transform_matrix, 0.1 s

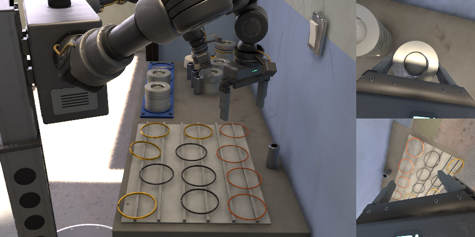R 418 -402 272, 0 0 -100, -97 -26 0, 110. L 668 277 67, 39 -17 -91, -40 -92 0, 99. Base. Camera -39 -1139 700, 32 82 -47, 93 -36 2
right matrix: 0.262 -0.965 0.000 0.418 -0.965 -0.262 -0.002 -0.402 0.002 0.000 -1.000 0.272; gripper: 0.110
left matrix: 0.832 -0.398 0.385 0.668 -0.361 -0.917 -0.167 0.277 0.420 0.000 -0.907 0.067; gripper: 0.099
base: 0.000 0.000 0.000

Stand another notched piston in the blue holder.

left matrix: 0.833 -0.397 0.385 0.668 -0.361 -0.918 -0.167 0.277 0.420 0.000 -0.908 0.082; gripper: 0.083
